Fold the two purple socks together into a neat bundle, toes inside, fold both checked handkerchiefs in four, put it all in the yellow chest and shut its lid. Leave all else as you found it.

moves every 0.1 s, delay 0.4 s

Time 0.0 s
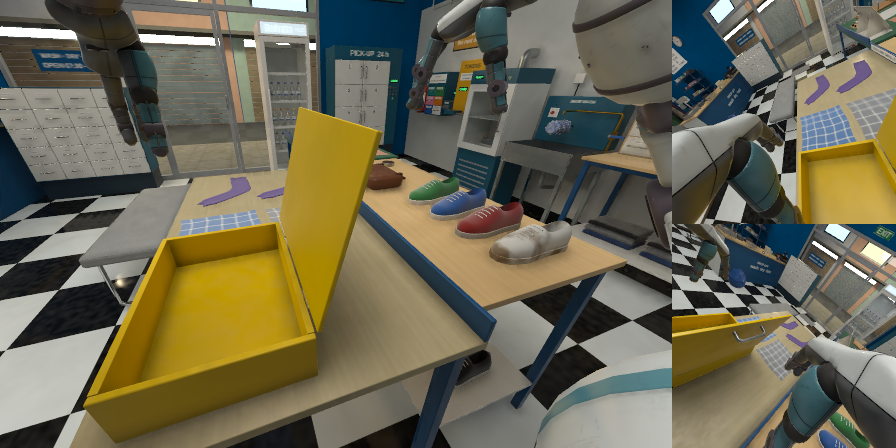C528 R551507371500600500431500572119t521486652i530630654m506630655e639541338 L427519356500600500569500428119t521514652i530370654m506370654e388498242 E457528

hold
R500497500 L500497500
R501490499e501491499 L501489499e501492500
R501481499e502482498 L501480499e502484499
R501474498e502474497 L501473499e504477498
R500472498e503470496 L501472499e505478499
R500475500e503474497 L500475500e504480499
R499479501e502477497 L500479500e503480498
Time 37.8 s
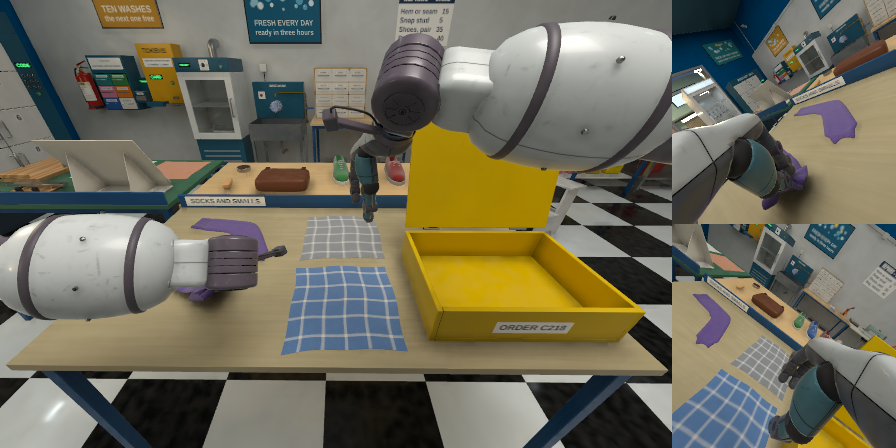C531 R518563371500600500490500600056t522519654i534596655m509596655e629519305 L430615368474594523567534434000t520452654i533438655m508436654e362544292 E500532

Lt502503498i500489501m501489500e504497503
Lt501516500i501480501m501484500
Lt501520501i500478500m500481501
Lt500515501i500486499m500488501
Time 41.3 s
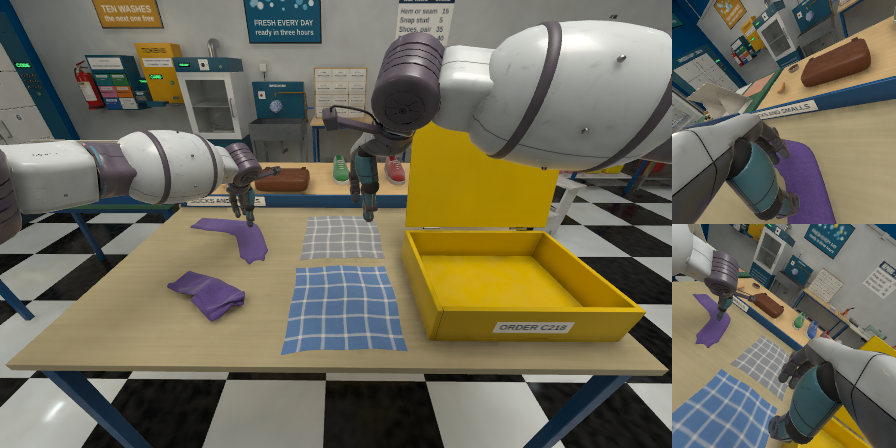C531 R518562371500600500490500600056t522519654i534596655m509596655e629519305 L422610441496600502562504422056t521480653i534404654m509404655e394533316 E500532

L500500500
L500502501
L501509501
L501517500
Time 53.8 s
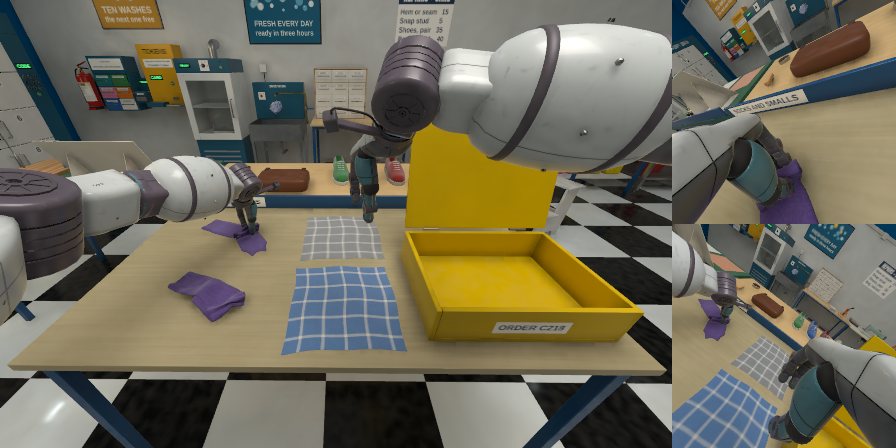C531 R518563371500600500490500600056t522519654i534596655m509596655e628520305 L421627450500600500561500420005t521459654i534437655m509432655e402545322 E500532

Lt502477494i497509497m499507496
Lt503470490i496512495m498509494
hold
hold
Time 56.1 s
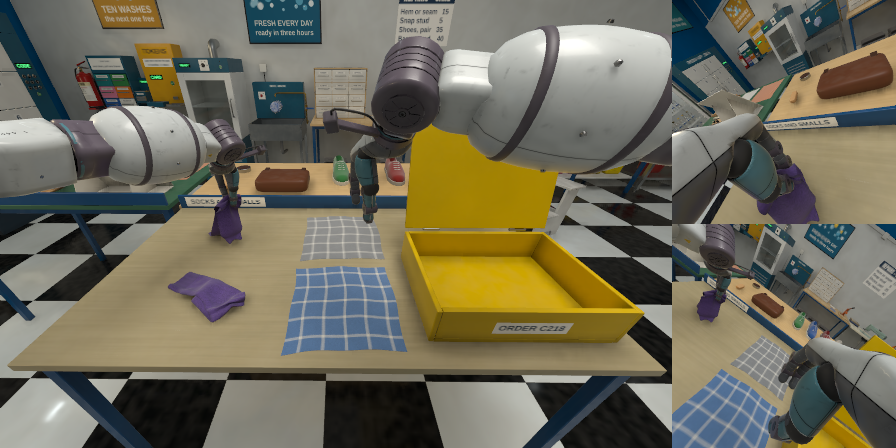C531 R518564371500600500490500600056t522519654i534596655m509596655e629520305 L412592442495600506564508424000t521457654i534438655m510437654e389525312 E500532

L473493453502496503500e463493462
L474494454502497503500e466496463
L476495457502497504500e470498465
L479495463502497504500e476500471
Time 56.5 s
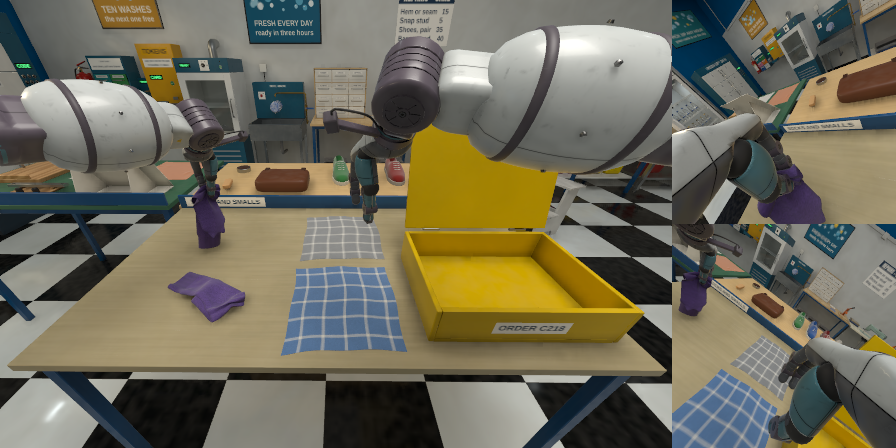C531 R518563371500600500490500600056t522519654i534596655m509596655e629520305 L402580428489599510567514427000t521457654i534438655m510437654e375517300 E500532

L483497470502496503500e482501477
L487498478502497503500e487502483
L493500488500498502500
hold
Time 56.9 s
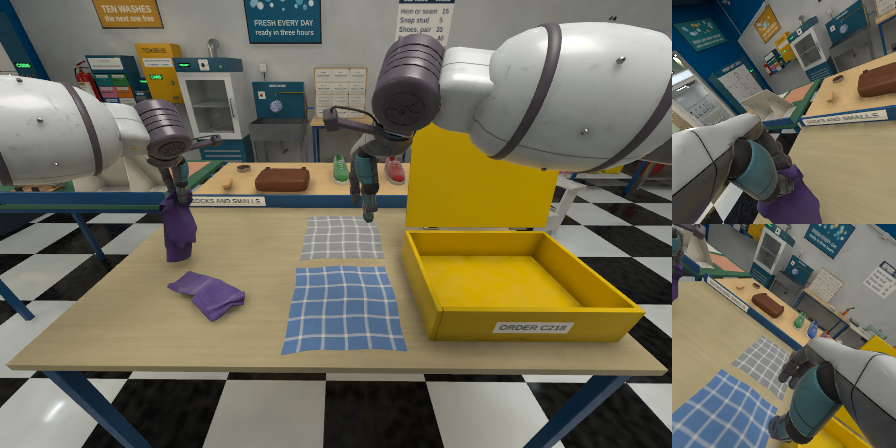C531 R518563371500600500490500600056t522519654i534596655m509596655e629520305 L392576409484598514569521431000t521457654i534438655m510437654e360515285 E500532

hold
hold
hold
hold
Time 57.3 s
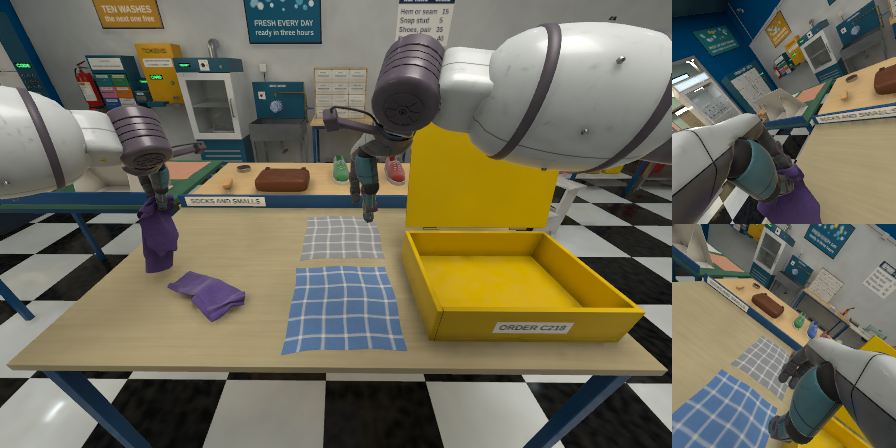C531 R518563371500600500490500600056t522519654i534596655m509596655e629520305 L386575400480597517571526434000t521456654i534438655m510437654e354516277 E500532

hold
hold
hold
hold
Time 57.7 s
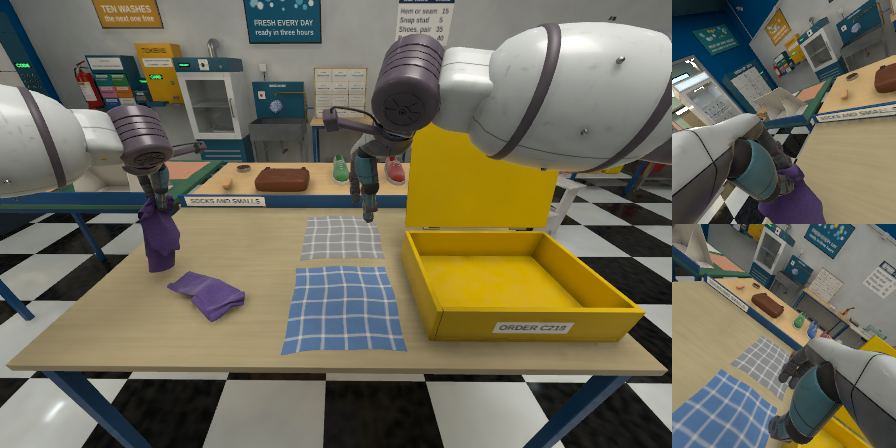C531 R518563371500600500490500600056t522519654i534596655m509596655e629520305 L386575400480597515571525435000t521456654i534438655m510437654e354516277 E500532

hold
hold
hold
hold
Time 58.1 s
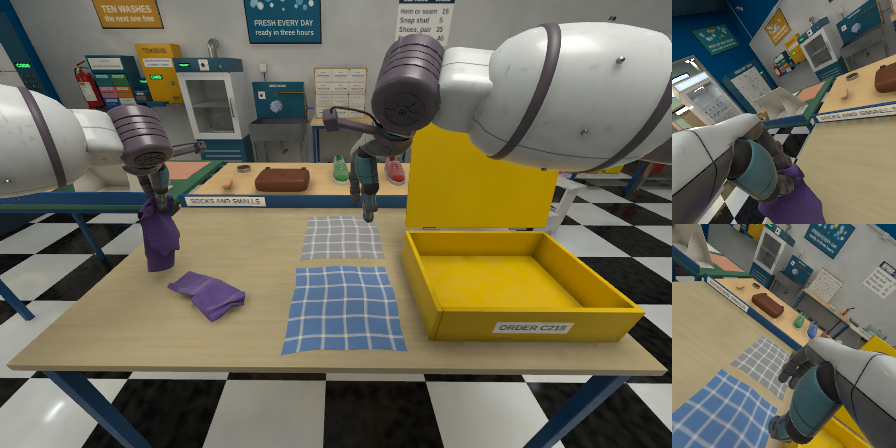C531 R518563371500600500490500600056t522519654i534596655m509596655e629520305 L386575400480597515571525435000t521456654i534438655m510437654e354516277 E500532

hold
hold
hold
hold
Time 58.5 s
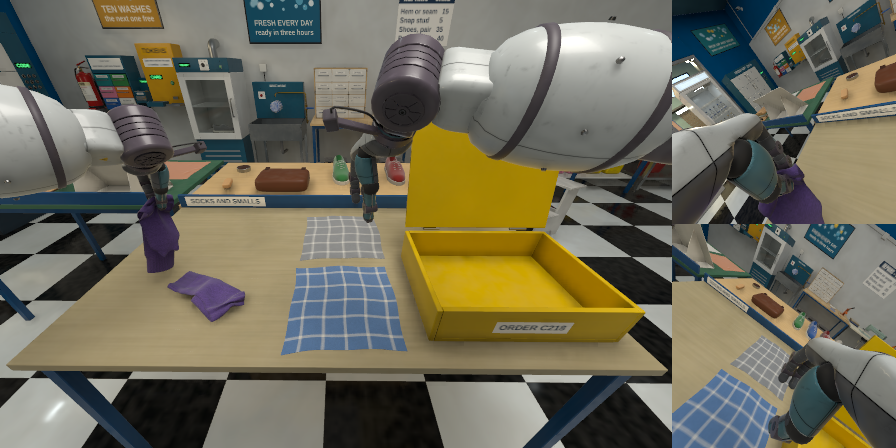C531 R518563371500600500490500600056t522519654i534596655m509596655e629520305 L386575400480597515571525435000t521456654i534438655m510437654e354516277 E500532

hold
hold
hold
hold
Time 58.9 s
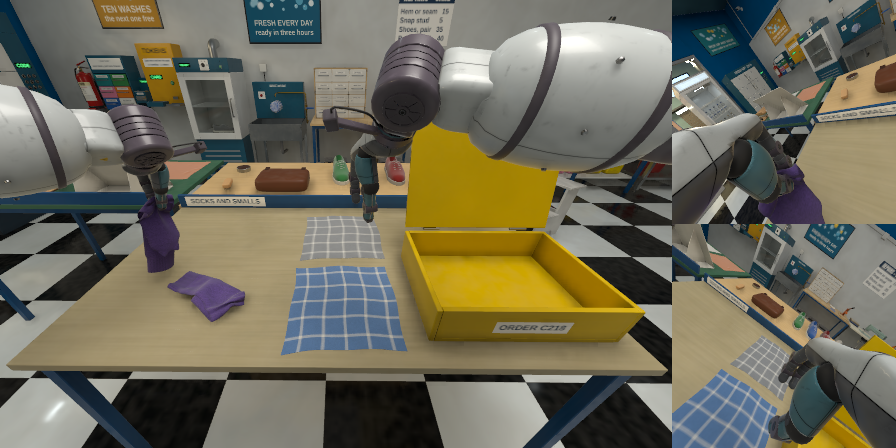C531 R518563371500600500490500600056t522519654i534596655m509596655e629520305 L386575400480597515571525435000t521456654i534438655m510437654e354516277 E500532

L506508495501500501500
L512516490
L518523485501500501500
L521524484501500501500
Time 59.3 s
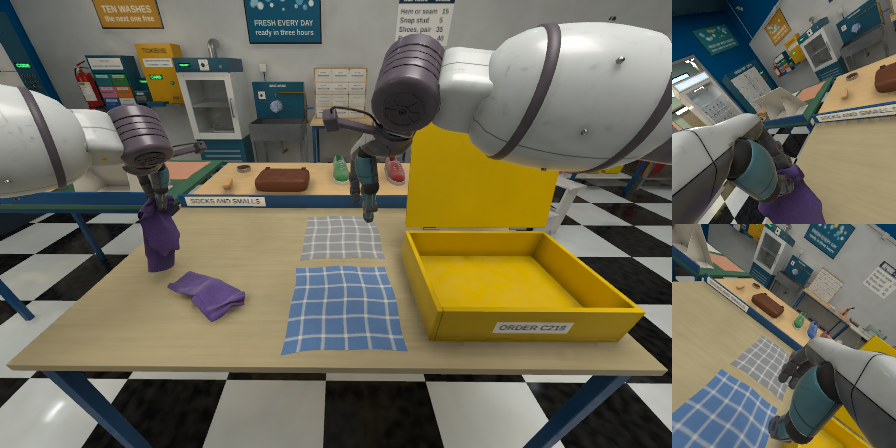C531 R518563371500600500490500600056t522519654i534596655m509596655e629520305 L386575400480597515571525435000t521456654i534438655m510437654e354516277 E500532

L525526481501500501500
L527523480501500501500e504504507
L529521478501500501500e507500509
L529520478501500502500e507501510
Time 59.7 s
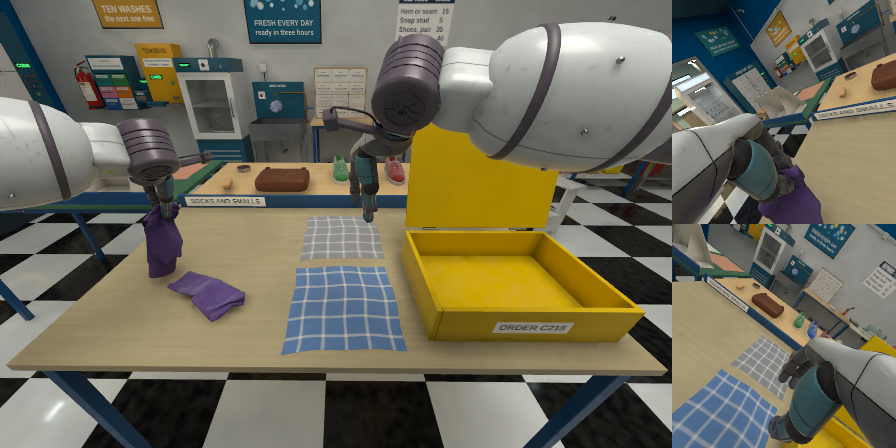C531 R518563371500600500490500600056t522519654i534596655m509596655e629520305 L390580396479596517571527435000t521456654i534438655m510437654e354517277 E500532

L529520477
L529520478500500501500
L528520478500500501500
L528522478500500501500
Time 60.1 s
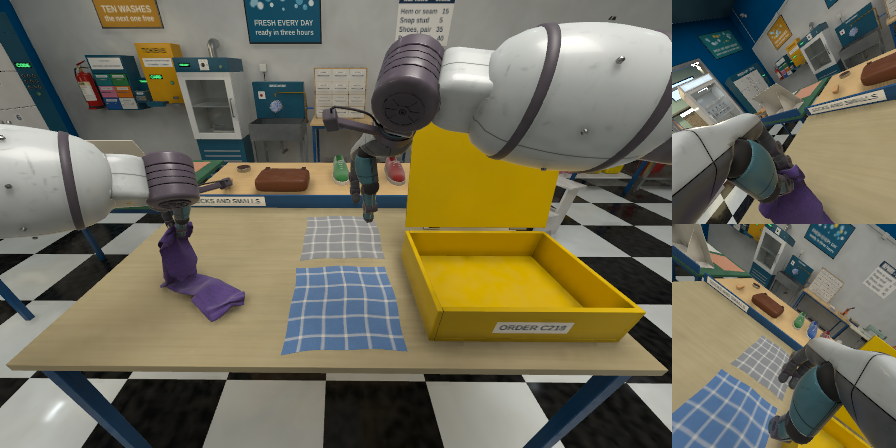C531 R518563371500600500490500600056t522519654i534596655m509596655e629520305 L401590388477595519570530436000t521456654i534438655m510437654e355519280 E500532

L527523479501499501500
L527525480
L525526481500500501500e516506519
L524528482
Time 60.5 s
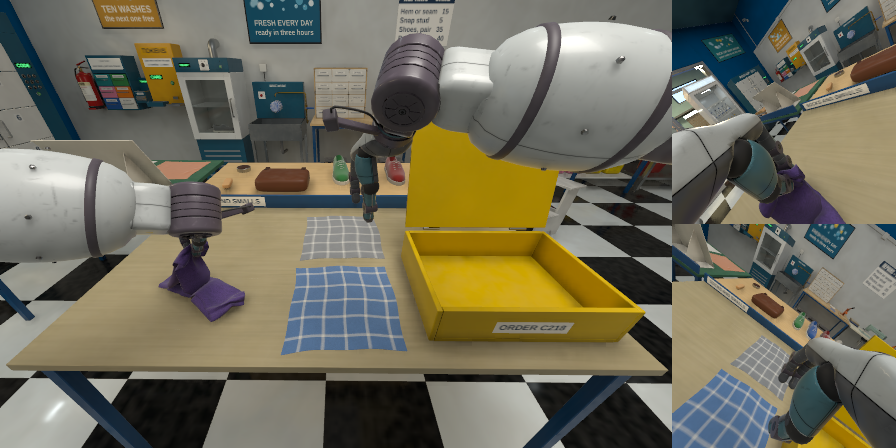C531 R518563371500600500490500600056t522519654i534596655m509596655e629520305 L413598379475595520570532436000t521456654i534438655m510437654e358521285 E500532

L520527484
L517525486
L512520490
L510515493m498510495
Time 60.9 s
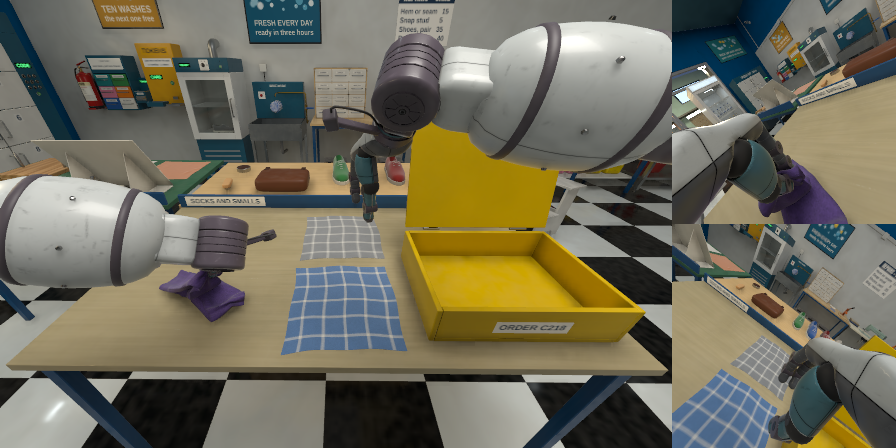C531 R518563371500600500490500600056t522519654i534596655m509596655e629519305 L424608370473594521569534437000t521456654i534438655m510437654e364525292 E500532

L505508496t503482494i499504498m499502497
Lt501501498i500488501m500487500
L500500500t501513499i502476500m500484499
Lt501517500i500478500m500481501
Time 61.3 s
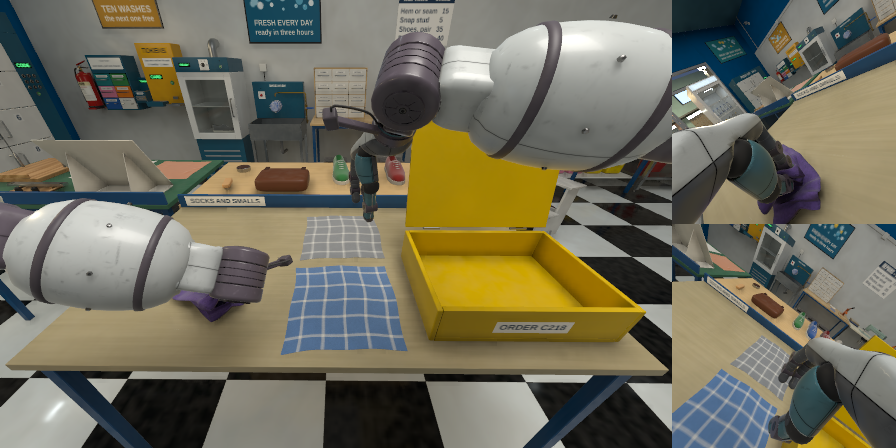C531 R518562371500600500490500600056t522519654i534596655m509596655e629519305 L432618365473594521569534436000t521456654i534438655m510437654e369529298 E500532

Lt500514501i500485499m500486501
Lt500505500m500492501
Lt500501500m500498500
hold
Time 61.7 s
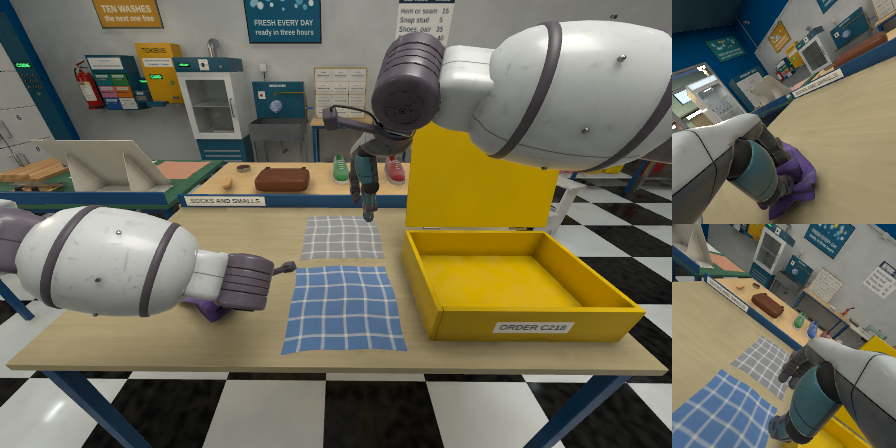C531 R518562371500600500490500600056t522519654i534596655m509596655e629519305 L433620364473594521569534436011t521458652i534428656m509426653e370530299 E500532

hold
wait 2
L509499493
L518496486t500502500i500498500m500498500
L522485483498499498500t500505500i500495500m500495500
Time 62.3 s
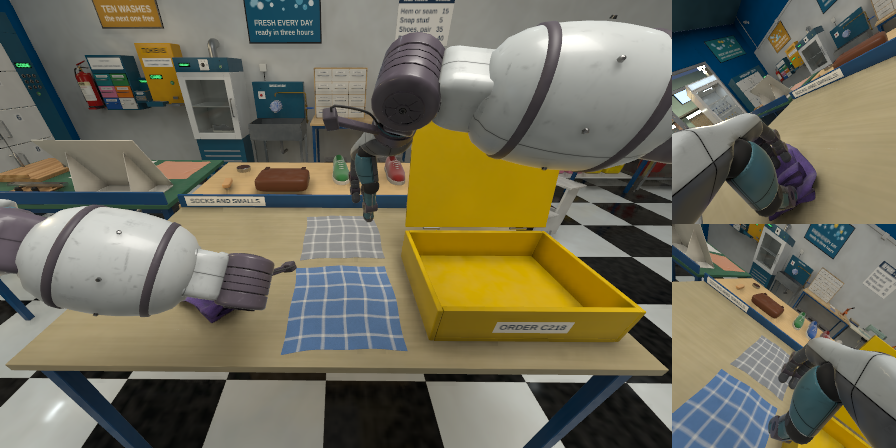C531 R518562371500600500490500600056t522519654i534596655m509596655e629519305 L433620364473594521569534436038t522471653i534413655m509413654e370530299 E500532

L517472487496497495500t500509500i500492500m500492500
L500465499495496493500t500510500i500490500m500490500
L481467512494495492500t500511500i500489500m500489500
L465479524494494491500e472489471
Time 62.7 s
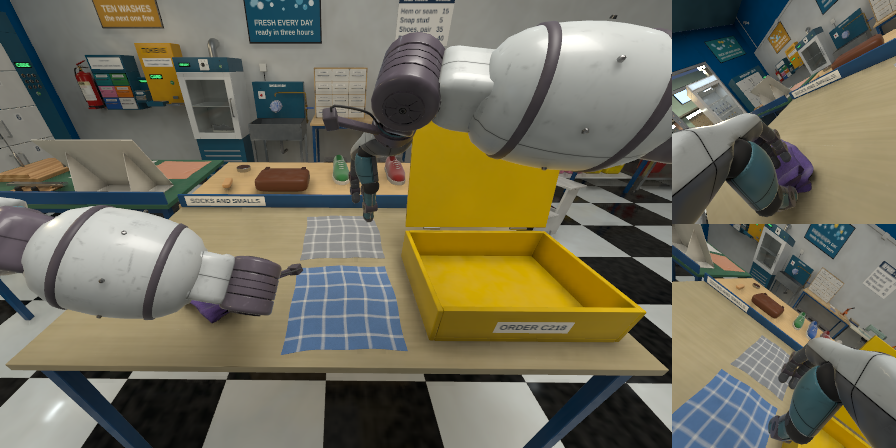C531 R518563371500600500490500600056t522519654i534596655m509596655e629519305 L438619360473594521569534436040t521472653i534412655m509412654e372530301 E500532

L458491529494495491500
L457497530495495491500
L461499527495495491500
L469499522495495492500
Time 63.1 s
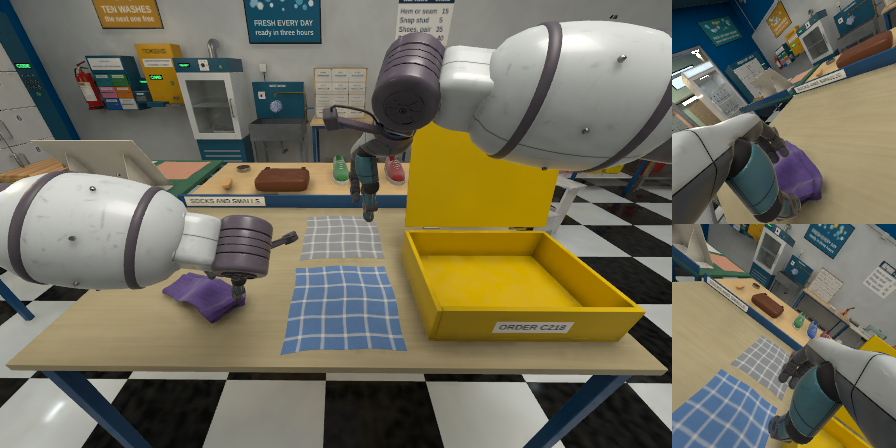C531 R518562371500600500490500600056t522519654i534596655m509596655e628520305 L436606361482598513576522439065t521485653i534399655m509399654e368526296 E500532

L477499516495495492500
L487499509
hold
hold
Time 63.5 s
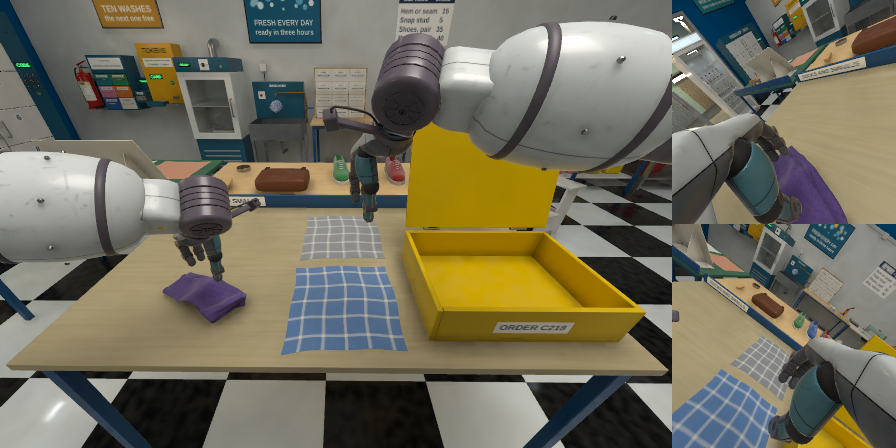C531 R518563371500600500490500600056t522519654i534596655m509596655e629520305 L420605372495600504582507444070t521487653i534397655m509397654e359526286 E500532

hold
L510500492500500500500
L519501485500501500500e504496504
L523500483
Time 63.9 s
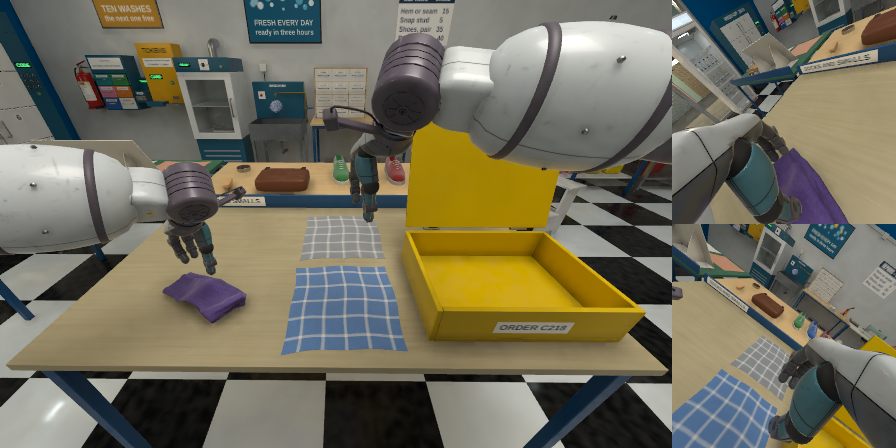C531 R518563371500600500490500600056t522519654i534596655m509596655e629519305 L416605375500600500584500446070t521487653i534397655m509397654e356527283 E500532

L520500485500501500500
L512500490
hold
hold
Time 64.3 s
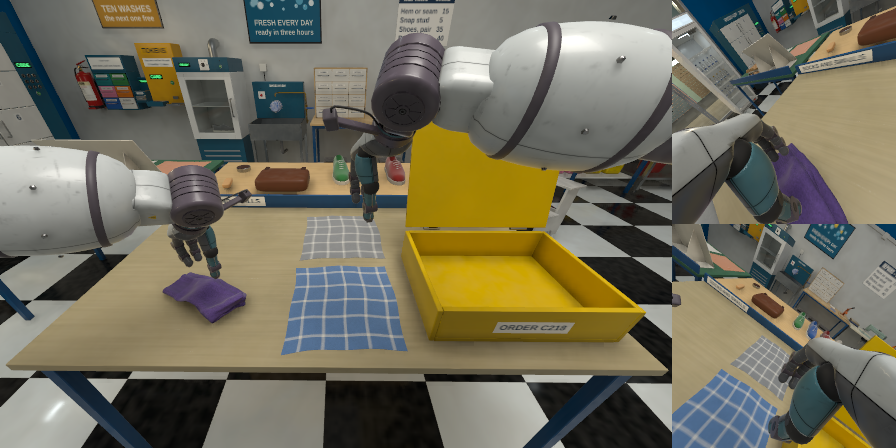C531 R518563371500600500490500600056t522519654i534596655m509596655e629519305 L421605371500600501584500446070t521487653i534397655m509397654e357527284 E500532

hold
L495507503500499500500
L490514506500498500500
L485522508499497500500
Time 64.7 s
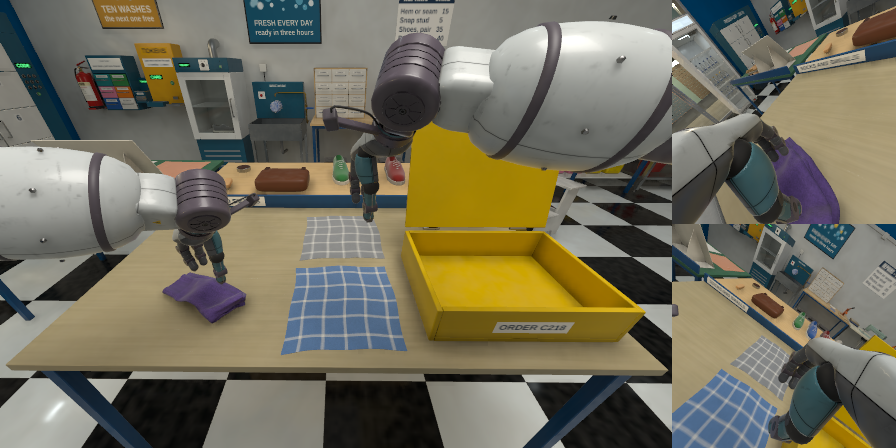C531 R518563371500600500490500600056t522519654i534596655m509596655e629519305 L425605368500600501584500445070t521487653i534397655m509397654e358526285 E500532

L485524508500497500500
L488527506500497500500
L493528504501497500500e503508505
L497526502
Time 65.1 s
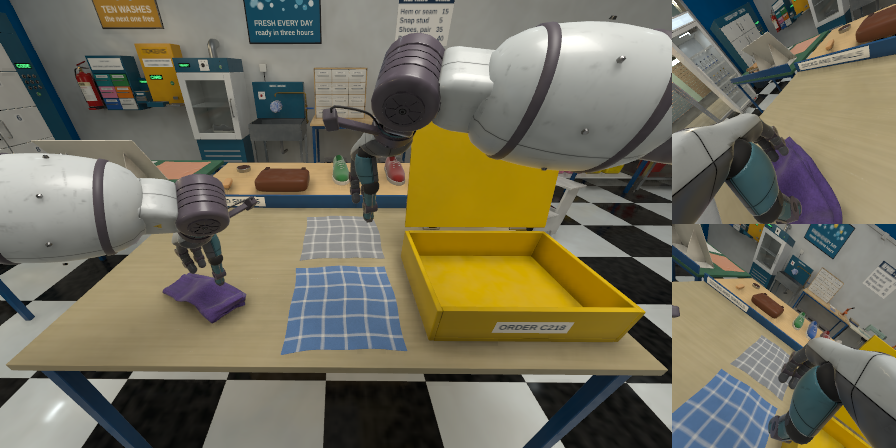C531 R518563371500600500490500600056t522519654i534596655m509596655e628519305 L422609369500600500585500447070t521487653i534397655m509397654e358527286 E500532

L499521501
L500516500
L500511499
L500505500
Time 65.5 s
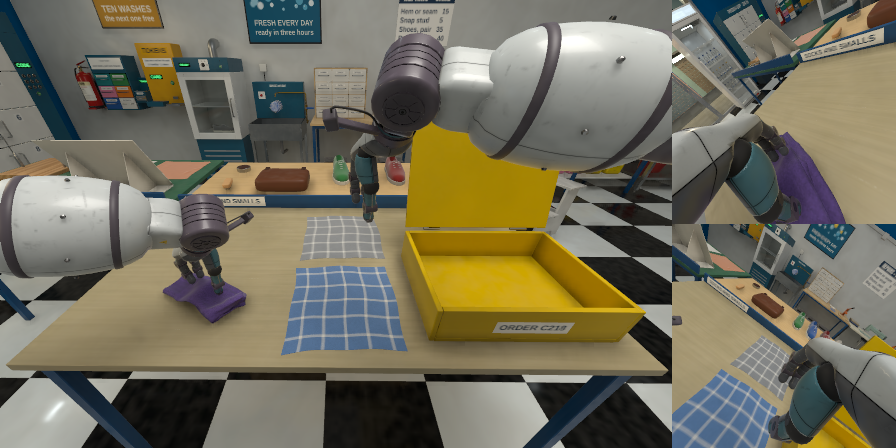C531 R518563371500600500490500600056t522519654i534596655m509596655e629520305 L418621372500600500587500451070t521487653i534397655m509397654e358532287 E500532

hold
hold
Lt500497500i500502500m500502500
Lt500494500i500505500m500505500
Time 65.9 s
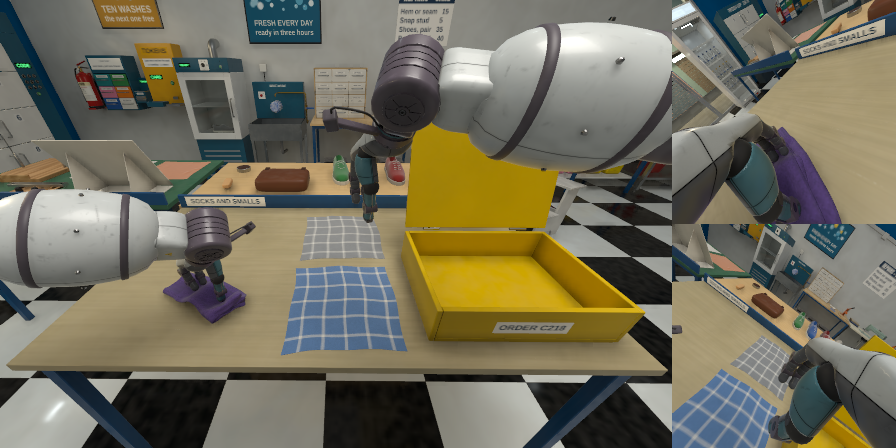C531 R518563371500600500490500600056t522519654i534596655m509596655e629520305 L418626372500600500587500451070t521487653i534397655m509397654e359535288 E500532

hold
Li500505500m500505500
Lt501495500i500505500m500505500
Li500505500m500505500
Li500505500m500505500
Lt500495500i500505500m500505500
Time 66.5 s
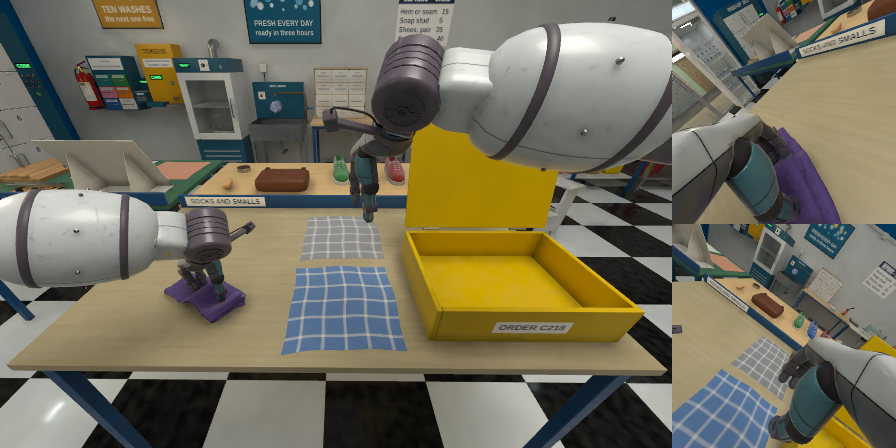C531 R518563371500600500490500600056t522519654i534596655m509596655e628520305 L418626372501600500587500451063t521485653i534401655m509401654e358535288 E500532

Li500506500m500505500
Lt500495500i500506500m500505500
Lt501495500i500506500m500505500
Lt501494500i500506500m500505500
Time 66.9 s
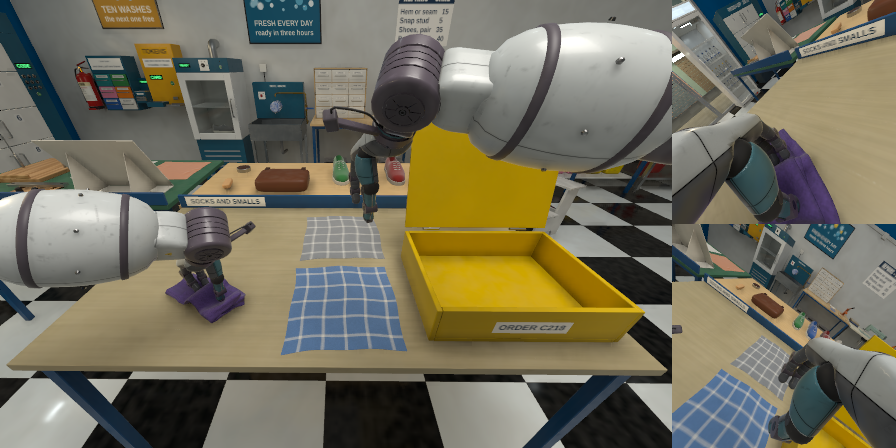C531 R518563371500600500490500600056t522519654i534596655m509596655e628520305 L418626372501600500587500451057t521483653i534406655m509406654e358535288 E500532

Li500506500m500505500
L499504500t501494500i500506500m500505500
Lt500494500i500506500m500505500
Lt500493500i500506500m500505500
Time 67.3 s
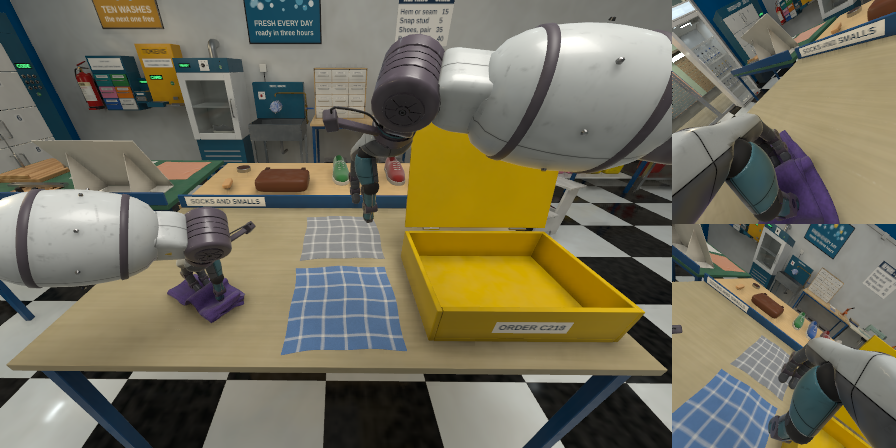C531 R518563371500600500490500600056t522519654i534596655m509596655e628520305 L418626372501600500587500451048t521481653i534413655m509413654e358535288 E500532

Lt500498500i499507500m500505500
Li499507500m500505500
Li500507499m500505500
Li500508499m500505500
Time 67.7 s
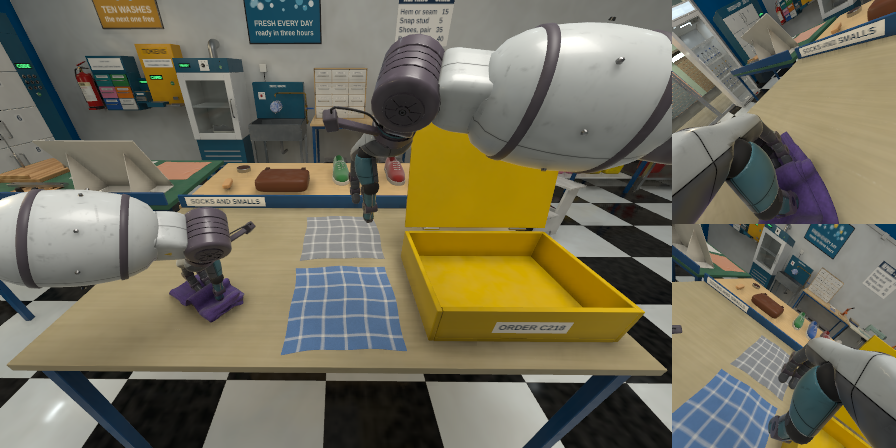C531 R518563371500600500490500600056t522519654i534596655m509596655e628520305 L418626372501600500587500451039t521479653i534420655m509419654e358535288 E500532

Li500507499m500505500
Li500506500m500505500
Li500506500m500505500
Li500506500m500506500
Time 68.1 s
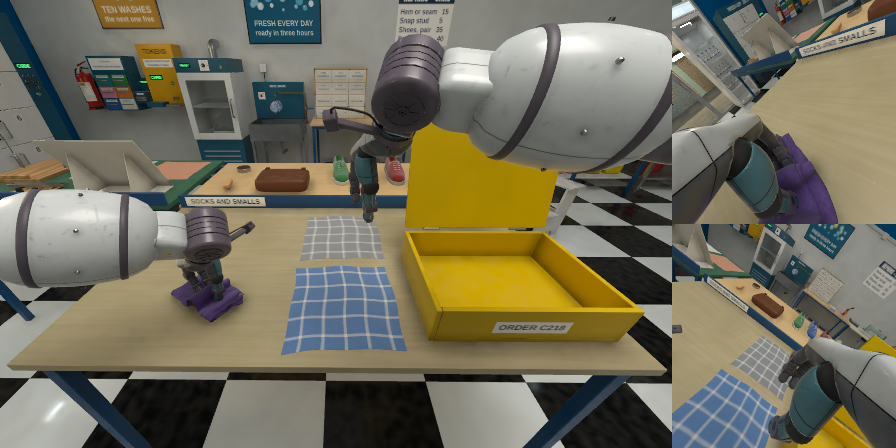C531 R518563371500600500490500600056t522519654i534596655m509596655e628520305 L418626372501600500587500451032t521479653i534427655m509424654e358535288 E500532

Li499505499m500506500
Lm500506500
Lt501494500
Lt501484498i499503498m499504497
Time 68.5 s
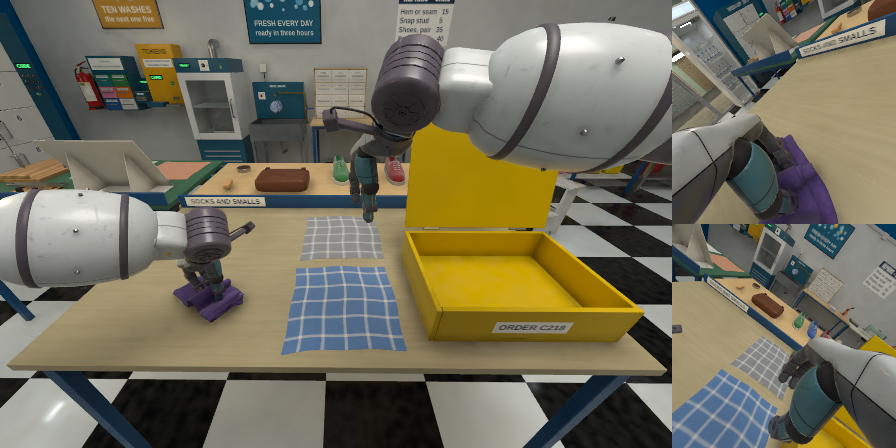C531 R518563371500600500490500600056t522519654i534596655m509596655e628520305 L417626372501600500587500451026t521479653i534435655m509430655e358535288 E500532

Lt502475496i498507497m498508495
Lt503469493i497509496m498511494
Li498507497
Lt503473494
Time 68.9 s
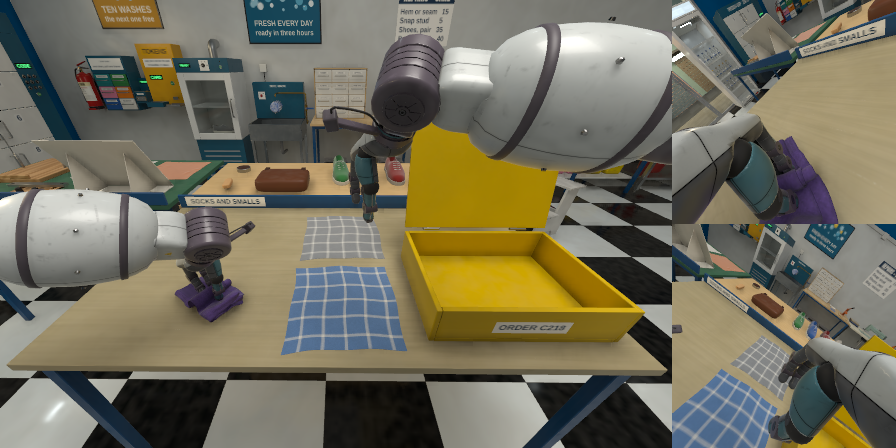C531 R518563371500600500490500600056t522519654i534596655m509596655e628520305 L417626372501600500587500451020t521478653i533441654m510436655e358535288 E500532

Lm500509496
Lt503472493m499510495
Lt503472493
Lt503471493
hold
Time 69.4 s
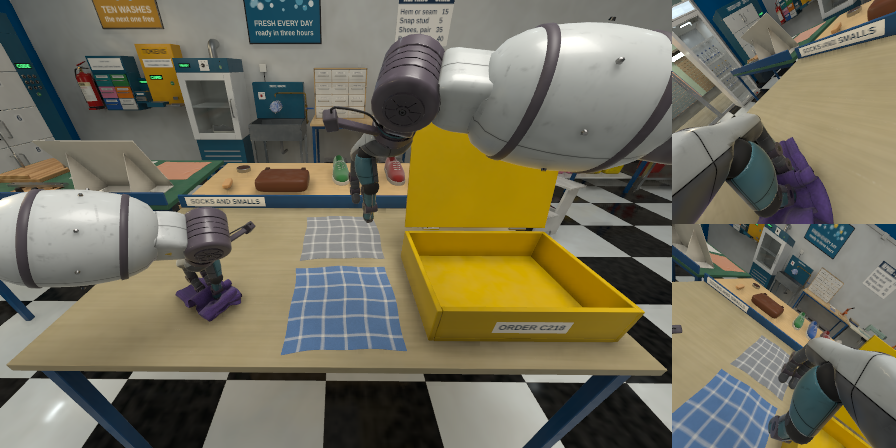C531 R518563371500600500490500600056t522519654i534596655m509596655e628520305 L418626372501600500587499451009t520471653i532443653m508440653e358535288 E500532

Lm501510495
L499501500
L499494500
L498485501
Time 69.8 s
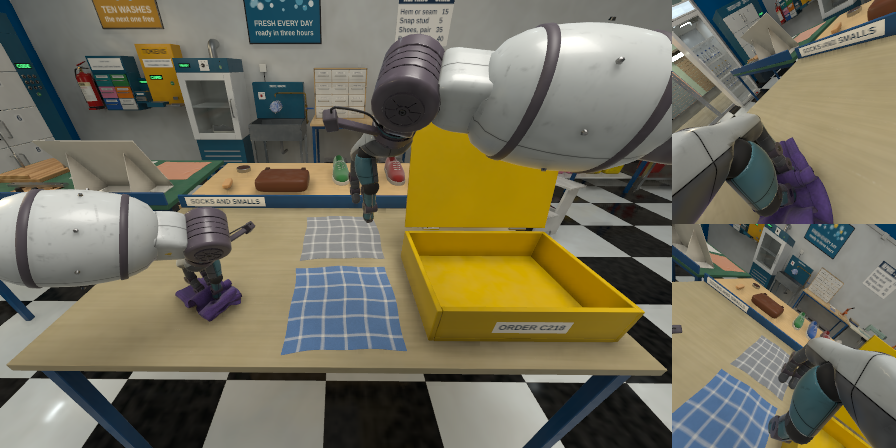C531 R518563371500600500490500600056t522519654i534596655m509596655e628520305 L418626372501600500587499451009t520470653i533443653m506440654e358535288 E500532

L496474502501502502500
L491467505502503504500
L484463509503504504500
L476462513503505504500e491485485
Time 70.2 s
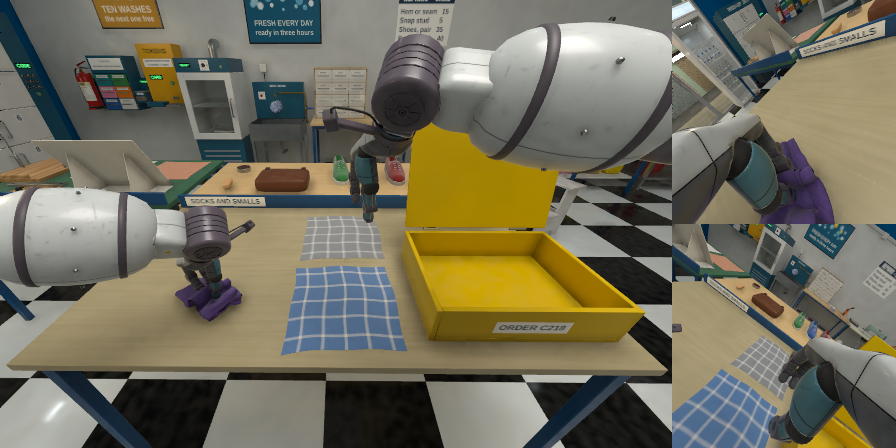C531 R518563371500600500490500600056t522519654i534596655m509596655e629520305 L418624372501600500587500451008t521469653i533442653m508440654e358534287 E500532

L470465516503505504500e490485483
L469470517503505505500
L469479516503505505500
L472483516503505504500m499511494
